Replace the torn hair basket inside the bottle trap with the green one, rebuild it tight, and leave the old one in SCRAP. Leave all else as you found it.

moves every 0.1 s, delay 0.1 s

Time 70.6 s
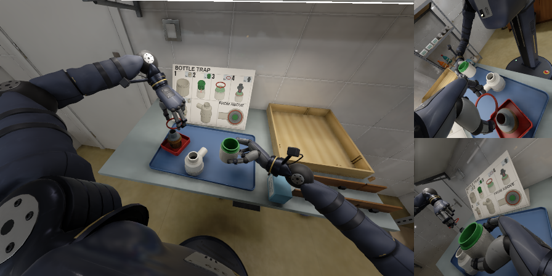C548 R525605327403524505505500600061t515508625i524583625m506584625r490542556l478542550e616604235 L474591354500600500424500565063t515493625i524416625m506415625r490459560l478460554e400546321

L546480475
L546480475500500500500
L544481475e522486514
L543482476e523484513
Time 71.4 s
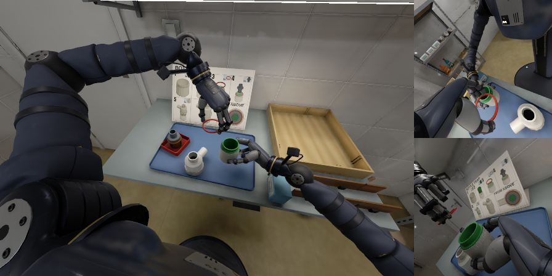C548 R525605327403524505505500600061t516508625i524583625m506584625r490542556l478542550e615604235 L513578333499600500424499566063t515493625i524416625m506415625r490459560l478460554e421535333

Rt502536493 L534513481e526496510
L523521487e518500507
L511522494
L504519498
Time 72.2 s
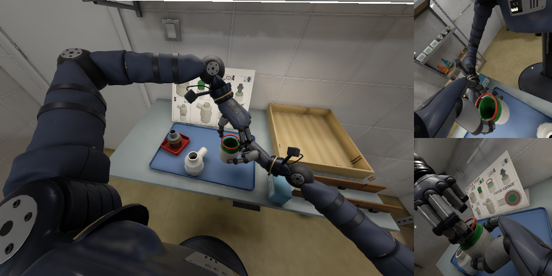C548 R525605327403524505505500600061t516508625i524583625m506584625r490542556l478542550e616604235 L524589327500600500424500566063t515493625i524416625m506415625r490459560l478460554e430536337

hold
L500501500499500500500
L500502500
L500504500
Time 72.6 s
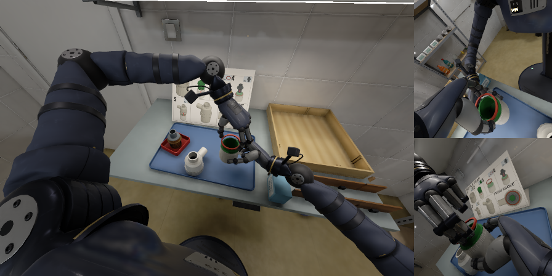C548 R525605327403524505505500600061t516508625i524583625m506584625r490542556l478542550e616604235 L524589327500600499424501566063t515493625i523416625m506415625r490459559l478460554e430537337

L500505500
L500508500
L500509500
L500508499
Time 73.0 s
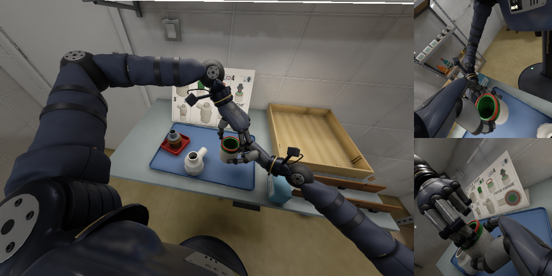C548 R525605327403524505505500600061t516508625i524583625m506584625r490542556l478542550e616604235 L524592327500600499424501566063t515493625i523416625m506415625r490459559l478460554e430538338

L500506499t500496500i500503500m500502500
Lt500499500i500501500m500501500
L500501500t500501500i500499500m500499500
Lt500502500i500497500m500498500
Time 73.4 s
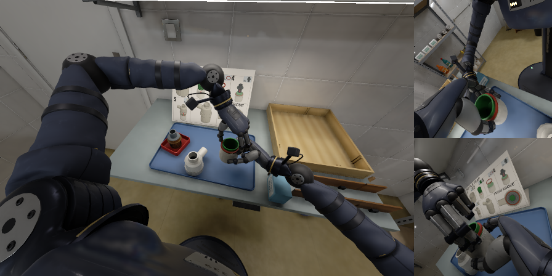C548 R525605327403524505505500600061t515508625i524583625m506584625r490542556l478542550e616604235 L524594327500600499424501566065t515495624i524415625m506414625r490459559l478460554e430539338

Lt500503500i500496500m500496500
Lt500504500i500495500m500495500
Lt500505500i500492500m500493500r500500502l500501502
Lt500504500r500502503l501502503
Li500496500r500502504l501502503
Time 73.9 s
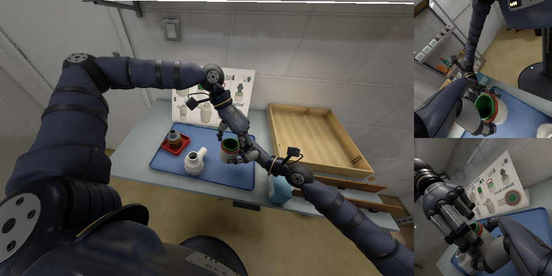C548 R525605327403524505505500600061t515508625i524583625m506584625r490542556l478542550e616604235 L524594327500600499424501566078t515499625i524407625m506407625r490459561l478461555e430539338

Ll501501503
Lr500500502
Lr500500502
Ll500500501
Lr500499502
Ll500499501
L500499500
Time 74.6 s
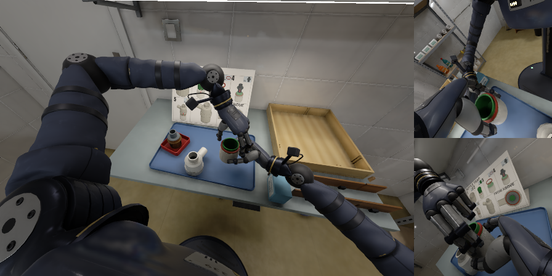C548 R525605327403524505505500600061t515508625i524583625m506584625r490542556l478542550e616604235 L524594327500600499424501566080t515501624i524406625m506406625r490460566l479462559e430539338

L500494500
L500487500
L499478500e500488497
L497471501t500496500i500504500m500504500
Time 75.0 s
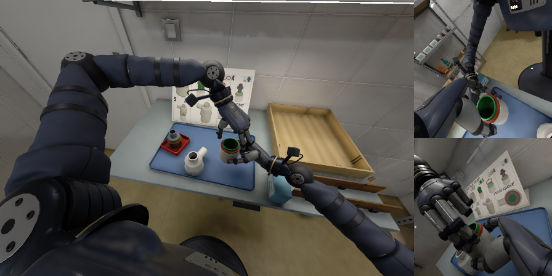C548 R525605327403524505505500600061t515508625i524583625m506584625r490542556l478542550e616604235 L524589327500600499424501566080t515501624i524406625m506406625r490460566l479461559e430536337

L488472506t500488500i500512500m500512500
L477478512i500512500m500512500
L464488519t500489500i500512500m500512500
L456496524t500497500i500505500m500505500e468508487
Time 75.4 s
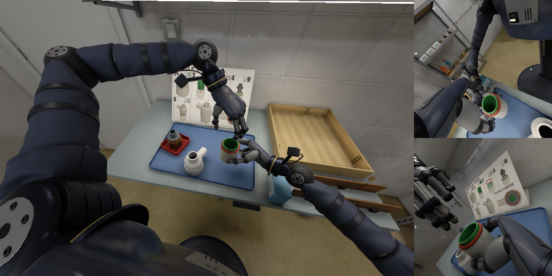C548 R525605327403524505505500600061t515508625i524583625m506584625r490542556l478542550e615604235 L515579332500600499424501565056t515489625i524418625m506418625r490460566l479461559e422536334

L455503525t500497500i500505500m500504500e469508486
Rt501535493 L457508523t500497500i500502500e472510486
L457514523e474513486
L456518524i500502500m500502500
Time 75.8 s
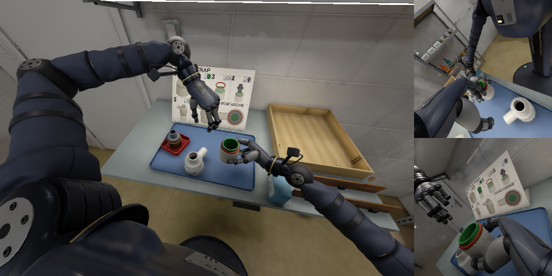C548 R525605327403524505505500600061t514508624i524583625m506584625r490542556l478542550e615604235 L496583342500600499424501565048t515485625i524422625m506422625r490460566l479461559e409541328

L455520525501500500500t500495499i500503499m500503499r500500497l500500498
L455521525t500499500i500501500m500501500r499500500l500500501
Rt504535494 L456522524i500499500m500499500r500500501l500500501
L458523523
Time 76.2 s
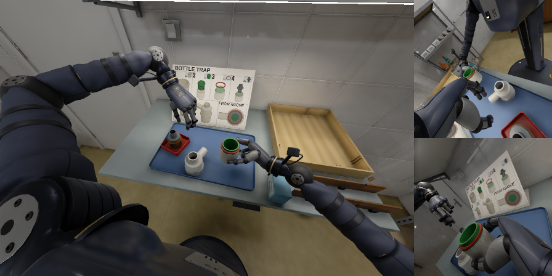C548 R525605327403524505505500600061t514508624i524583625m506584625r490542556l478542550e616604235 L477592353501600499424501565045t515483624i524424625m506424625r490460566l479461559e401547322

L465524519
L474525514e495503495
L486522508
L494515504
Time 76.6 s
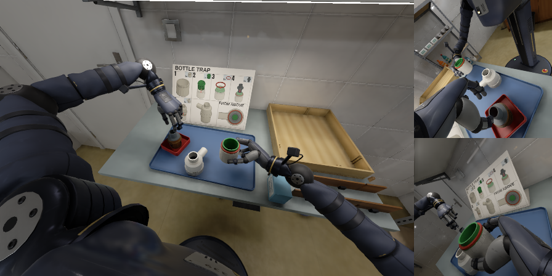C548 R525605327403524505505500600061t515508624i524583625m506584625r490542556l478542550e616604235 L466601359501600500424501565046t515484624i524423625m506423625r490460567l479461560e398549320

L498509501
L499504500
hold
hold
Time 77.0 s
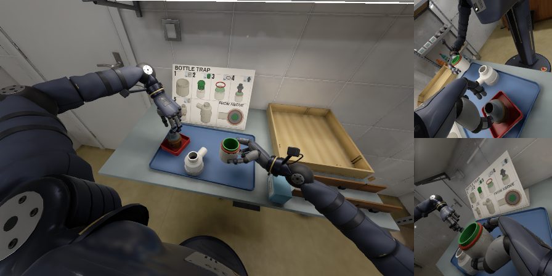C548 R525605327403524505505500600061t515508624i524583625m506584625r490542556l478542550e616604235 L465604359500600500424500566046t515484624i524423625m506423625r490460567l479461560e398550320

hold
L501503500
L501508500501500500500
L500514501
L500517501
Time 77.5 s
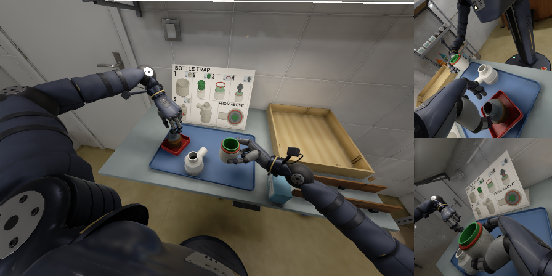C548 R525605327403524505505500600061t515508624i524583625m506584625r490542556l478542550e616604235 L465607360500600501424500566046t515484624i524423625m506423625r490460567l479461560e398550320

L500514500
L500508500
L500503500
L500501500
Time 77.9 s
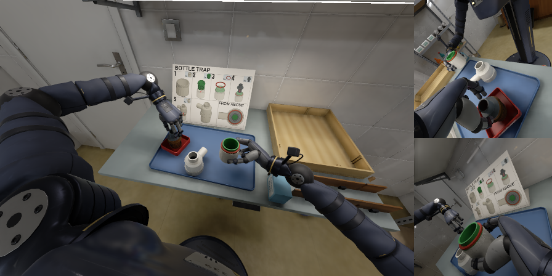C548 R525605327403524505505500600061t515508624i524583625m506584625r490542556l478542550e616604235 L465612360500600500424500566046t515484624i524423625m506423625r490460567l479461560e398551320

hold
Lt500491500i500508500m500508500
Lt500488500i500512500m500512500
Lt500488500i500512500m500512500
Lt500499500i500501500m500501500r500500499
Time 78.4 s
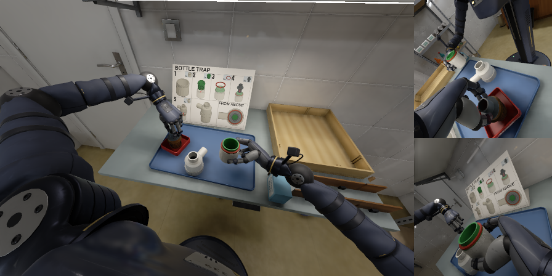C548 R525605327403524505505500600061t515508624i524583625m506584625r490542556l478542550e616604235 L465612360500600501424500566027t515475625i524433626m506432626r490460567l479461560e398551320

Lt500495498i500501499m500501499r500500498l500500499
Lt501490497i499503499m500503498r500500497l501500497
Lt501489497i499505499m500505498r500500497
Li499506499m500506498r500500497
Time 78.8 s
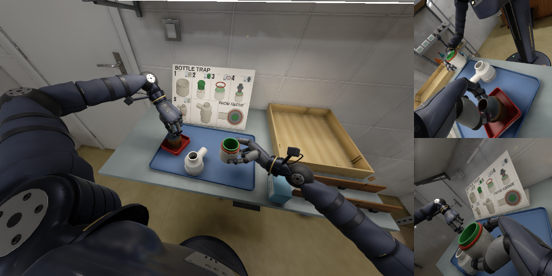C548 R525605327403524505505500600061t515508624i524583625m506584625r490542556l478542550e616604235 L465612360500600501424500566026t516473624i524432625m506432625r490460564l479461558e398551320

Lt500491498r500500497l501500497
Lr500500497
Lr500500497
L500498500r500500497l500500498
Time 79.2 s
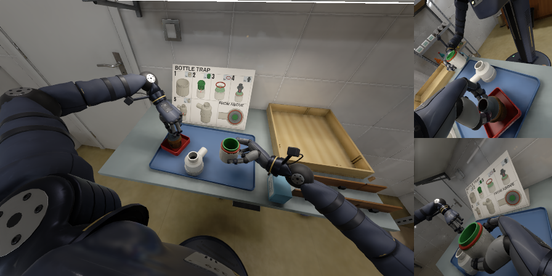C548 R525605327403524505505500600061t515508624i524583625m506584625r490542556l478542550e616604235 L465612360500600501424500566025t515473624i524433625m506433625r490460560l480461555e398551320

L500495499
L500488499
L500478500r499499498l500499498
L501468500
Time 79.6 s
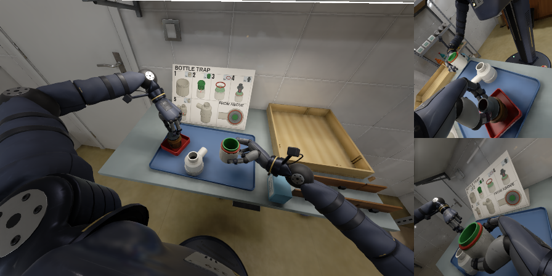C548 R525605327403524505505500600061t515508624i524583625m506584625r490542556l478542550e616604235 L465607360500600501424500566025t515473624i524433625m506433625r490460558l479460553e398551320

Rt504535494i498482498 L501461499
L506459495
L516462491r500498499l500499499e505489504
L527467485e509486507
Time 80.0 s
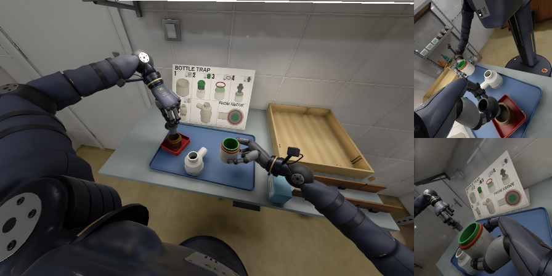C548 R525605327403524505505500600061t516508625i523584625m506584625r490542556l478542550e616604235 L468590358500600501424500565025t515473624i524433625m506433625r490459557l479459552e399547320

L537472480
L545474476
L549473474
L549474473e523481514
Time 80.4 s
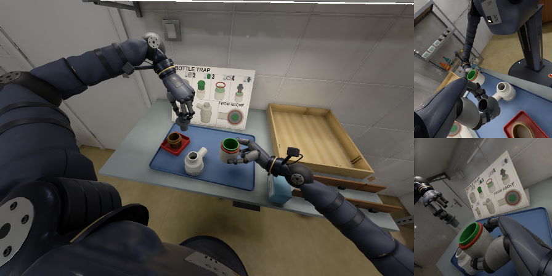C548 R525605327403524505505500600061t516508625i523584625m506584625r490542556l478542550e616604235 L486579348500600501424500566025t515473624i524433625m506433625r490457556l478459551e405542325

L547474473
L545475474
L545477475
L545481476e532481512
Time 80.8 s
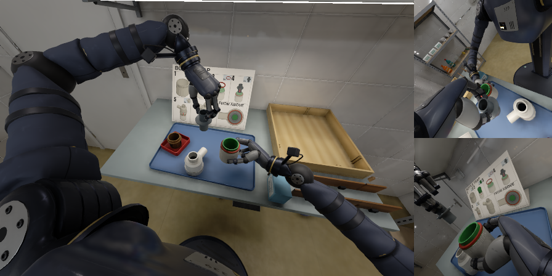C548 R525605327403524505505500600061t516508625i523584625m506584625r490542556l478542550e616604235 L506568337500600501424499566025t515473624i524433625m506433625r490457556l478459551e417534331

Rt502536493 L544488476e532482510
L538500479e528489509
L529515484e521498508
L518522490e512504506
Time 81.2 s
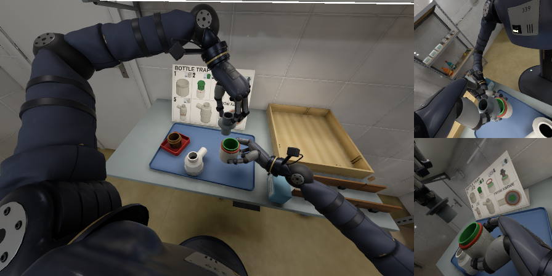C548 R525605327403524505505500600061t516508624i523584625m506584625r490542556l478542550e615604235 L521568328500600501425499566025t515473624i524433625m507433625r490457556l478459551e428529335

L508521496e505507504
L502514499e501506502
L500507500e498502500
L500502499
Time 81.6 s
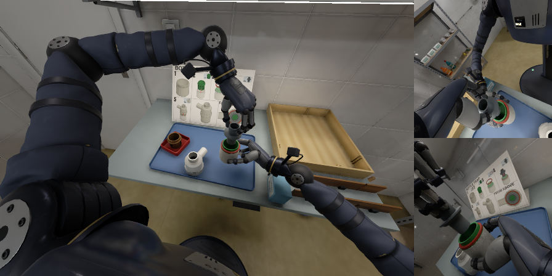C548 R525605327403524505505500600061t516508624i523584625m506584625r490542556l478542550e616604235 L524574327500600501424500566025t515473624i524433625m506433625r490457556l478459551e430531336

Rt501535494i499482498
hold
hold
L499501501497500500500
